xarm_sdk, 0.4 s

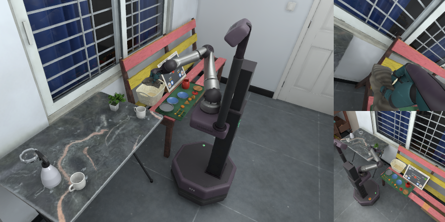R 496 38 904, 15 -6 -99, 91 -37 16, 0, tips 28 44 121, 20 62 125, 4 45 125, -12 47 122, -27 49 109. Base. Camera -217 1298 1771, 33 -71 -62, -88 -47 7
arm.set_servo_cartesian([496.2, 38.4, 903.8, 170.7, -0.1, 67.9])
arm.set_gripper_position(0)
arm.move_thumb(27.9, 44.4, 120.8)
arm.move_index(20.3, 61.9, 125.2)
arm.move_middle(3.7, 45.2, 124.6)
arm.move_ring(-12.4, 47.2, 121.8)
arm.move_little(-27.5, 49.4, 109.4)
base.move(0.0, 0.0, 0.0)

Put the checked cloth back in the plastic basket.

arm.set_servo_cartesian([540.0, -34.6, 858.1, 172.6, -1.2, 54.4])
arm.move_thumb(20.1, 68.4, 107.8)
arm.move_index(20.1, 42.6, 117.7)
arm.move_middle(5.1, 36.7, 119.4)
arm.move_ring(-12.5, 47.3, 121.8)
arm.move_little(-27.5, 49.9, 109.4)
base.move(0.0, -0.1, 0.0)
